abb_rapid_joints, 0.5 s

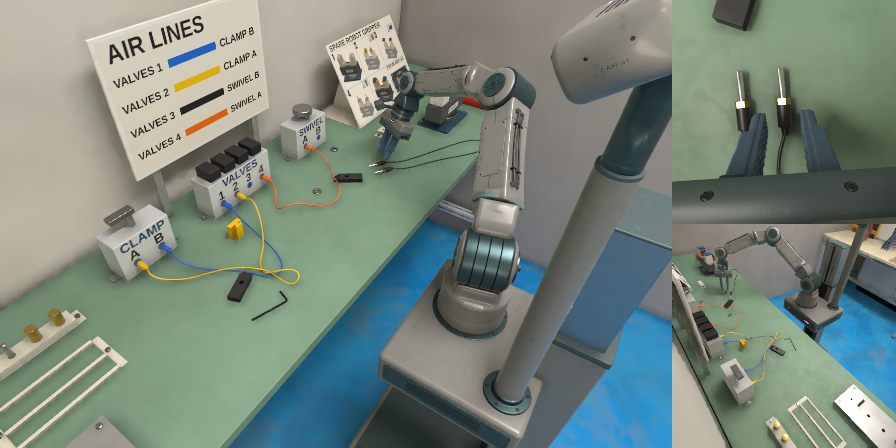R joints 75 53 48 77 -16 66 -92, 511 -385 46, 19 32 -93, 86 -51 1, 27. Torso joints 454. Base. Camera -53 691 810, 43 -62 -66, -82 -57 0
MoveAbsJ [74.7,53.1,47.6,76.9,-16.2,65.9,-92.3], vmax, fine, tool0;
g_MoveTo 27.2;
Set_torso [454.4];
Set_base [0.0,0.0,0.0];

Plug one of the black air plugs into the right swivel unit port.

MoveAbsJ [74.0,55.0,46.4,78.8,-17.1,62.1,-92.2], vmax, fine, tool0;
